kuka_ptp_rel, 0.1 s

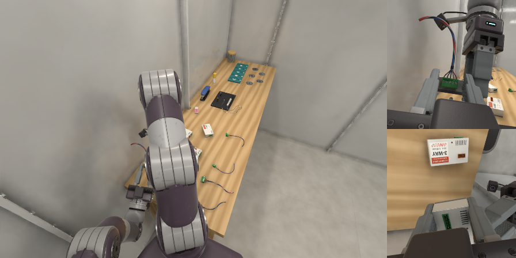R joints 53 27 23 103 16 42 94, 290 -421 131, 2 29 -96, -34 90 27, 50. L joints -60 67 37 59 -13 -92 -3, 320 -365 152, 27 -92 30, -94 -32 -11, 38. Torso joints 748. Camera -24 -77 805, 30 -63 -72, -91 -42 0

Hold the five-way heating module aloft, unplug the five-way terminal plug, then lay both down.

R: GRIP(39.5)
L: PTP_REL {A1 0.01, A2 0.09, A3 -0.14, A4 -0.15, A5 -0.01, A6 0.19, A7 0.04}
